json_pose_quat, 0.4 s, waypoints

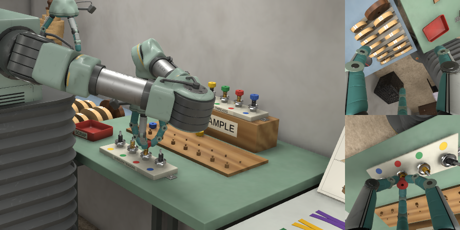R 345 -249 66, 0 0 -100, 79 62 0, 17, tips 0 -16 145, 14 6 145, -15 9 145. L 382 231 260, 0 0 -100, 0 -100 0, 142, tips 0 82 147, 71 -41 147, -71 -41 147. Base. Camera -494 -1268 559, 64 70 -30, 75 -66 4
{"right": {"position": [0.345, -0.249, 0.066], "rotation": [0.002, -0.437, -0.899, -0.001], "gripper": 0.017, "thumb": [0.000, -0.016, 0.145], "index": [0.014, 0.006, 0.145], "middle": [-0.015, 0.009, 0.145]}, "left": {"position": [0.382, 0.231, 0.260], "rotation": [0.000, -1.000, -0.001, 0.001], "gripper": 0.142, "thumb": [0.000, 0.082, 0.147], "index": [0.071, -0.041, 0.147], "middle": [-0.071, -0.041, 0.147]}, "base": [0.000, 0.000, 0.000]}

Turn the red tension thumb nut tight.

{"right": {"position": [0.346, -0.250, 0.067], "rotation": [0.003, -0.374, -0.927, 0.000], "gripper": 0.018, "thumb": [0.000, -0.017, 0.145], "index": [0.015, 0.007, 0.146], "middle": [-0.016, 0.010, 0.145]}}
